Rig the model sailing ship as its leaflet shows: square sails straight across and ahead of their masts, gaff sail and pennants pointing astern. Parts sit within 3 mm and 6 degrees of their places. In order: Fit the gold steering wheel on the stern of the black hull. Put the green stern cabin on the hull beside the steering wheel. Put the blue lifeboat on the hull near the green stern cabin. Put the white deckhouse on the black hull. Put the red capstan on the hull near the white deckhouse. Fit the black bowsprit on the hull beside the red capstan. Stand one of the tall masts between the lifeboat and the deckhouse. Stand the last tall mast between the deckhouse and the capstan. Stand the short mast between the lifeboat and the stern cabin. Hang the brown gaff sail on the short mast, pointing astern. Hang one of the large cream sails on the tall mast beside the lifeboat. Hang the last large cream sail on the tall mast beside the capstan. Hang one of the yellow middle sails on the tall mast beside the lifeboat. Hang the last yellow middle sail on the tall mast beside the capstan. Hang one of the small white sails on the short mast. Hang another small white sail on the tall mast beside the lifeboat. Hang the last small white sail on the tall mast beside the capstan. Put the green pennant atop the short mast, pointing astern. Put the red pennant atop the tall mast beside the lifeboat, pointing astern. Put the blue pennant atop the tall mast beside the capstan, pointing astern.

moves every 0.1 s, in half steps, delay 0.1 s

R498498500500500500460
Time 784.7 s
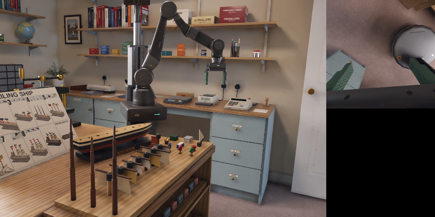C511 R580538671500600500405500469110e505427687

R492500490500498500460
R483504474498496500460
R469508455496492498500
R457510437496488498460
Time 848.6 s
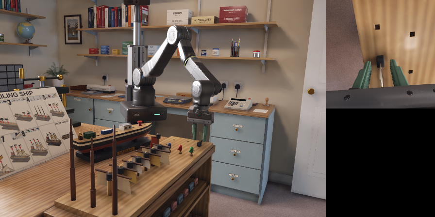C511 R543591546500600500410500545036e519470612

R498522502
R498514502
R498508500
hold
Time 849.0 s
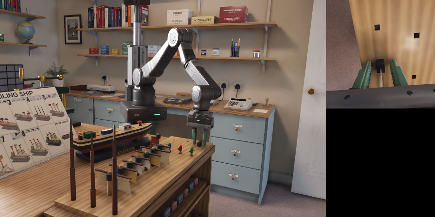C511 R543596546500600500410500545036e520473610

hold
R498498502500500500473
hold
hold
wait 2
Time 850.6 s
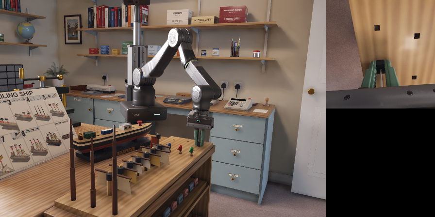C511 R543595546500600500410500545015e520473610

R498468502
R490460506500502498500
R476454509500504500500
R454452519502506500500
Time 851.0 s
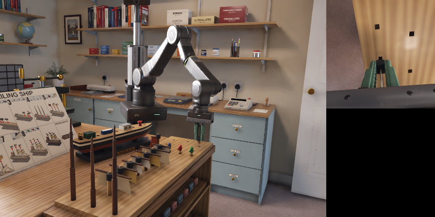C511 R543589546500600500411500545015e519469612

R433456529502508500500
R415460534502508498500
R407466538502508500500
R403470540502508500500
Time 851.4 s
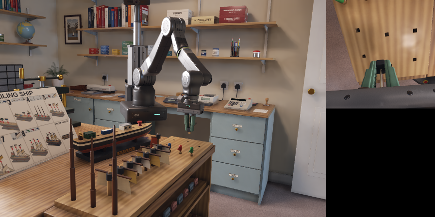C511 R530579552501600501413500550015e510458617

R403472540502510500500
R403472540502510500500
R405472542502508500500
R405472542502508500500
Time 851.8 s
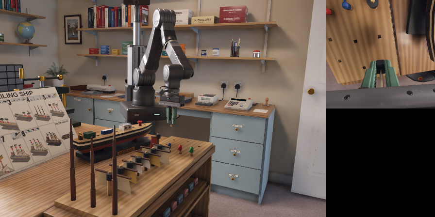C511 R509573560502600502417500555015e498448622

R407474540502508500500
R413482536502508500500
R423492532502508500500
R439506527502506500500
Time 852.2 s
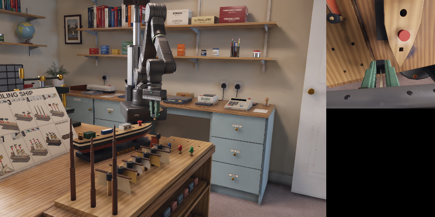C511 R489569568502600503420500560015e487441628

R456518519500504500500
R476524511
R492522506500502500500
R500514502
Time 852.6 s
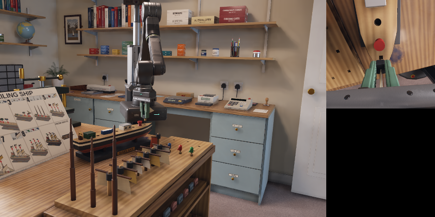C511 R479572572503600503422500563015e482440627

R500504502
hold
hold
hold
hold
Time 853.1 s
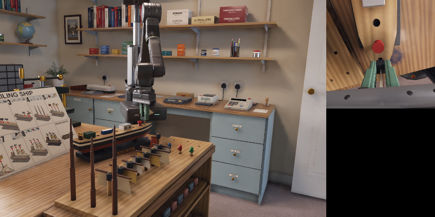C511 R479574572503600504423500563015e482441626

hold
R502498502
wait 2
R500500502
hold
R500502502
R500506502
R500508502
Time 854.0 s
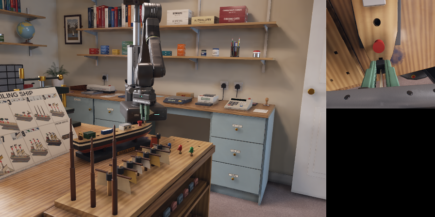C511 R480574572503600504423500563015e482441626

R500510502
R500508504
R500504506
R500502504
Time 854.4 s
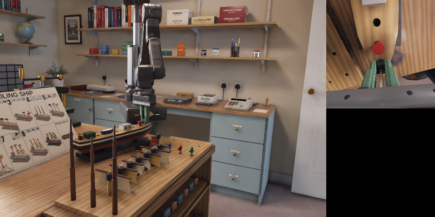C511 R480576572503600504423500563015e483442625

R500502500
R502502498
R504502502
R502500504
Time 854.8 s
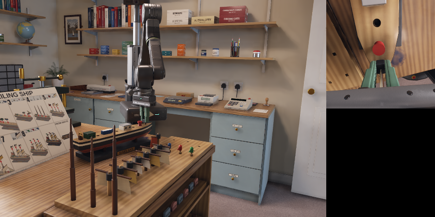C511 R480576572503600504423500563015e483443624

R498500504
R496502502
R498504502
R500508502
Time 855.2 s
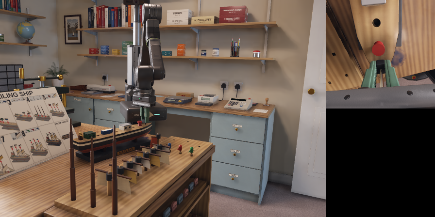C511 R480577572503600503423500563015e483443624

R500510502
R500508502
R500504502
hold
